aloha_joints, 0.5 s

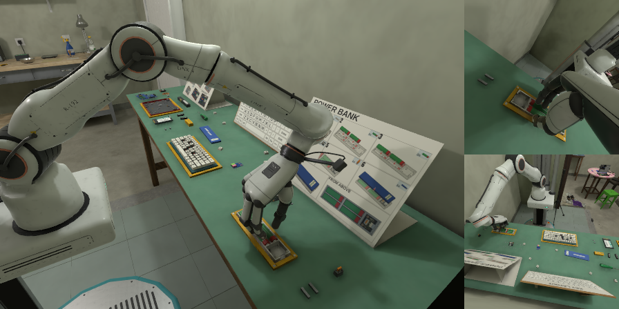R joints 22 51 72 -51 114 125, 545 -268 41, -1 -1 -100, -100 1 1, 27, tips 22 42 176, 33 91 178, 9 90 177, -14 57 94, -30 55 84. Torso joints 523. Base. Camera 235 -671 557, 40 77 -50, 88 -48 -3
[0.376, 0.885, 1.250, -0.882, 1.982, 2.185, 0.20, 0.022, 0.042, 0.176, 0.033, 0.091, 0.178, 0.009, 0.090, 0.177, -0.014, 0.057, 0.094, -0.030, 0.055, 0.084, 0.523, 0.000, 0.000, 0.000]

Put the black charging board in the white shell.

[0.351, 0.850, 1.198, -0.930, 2.100, 2.119, 0.21, 0.022, 0.042, 0.176, 0.033, 0.090, 0.178, 0.009, 0.092, 0.177, -0.014, 0.057, 0.094, -0.030, 0.055, 0.084, 0.523, 0.000, 0.000, 0.000]
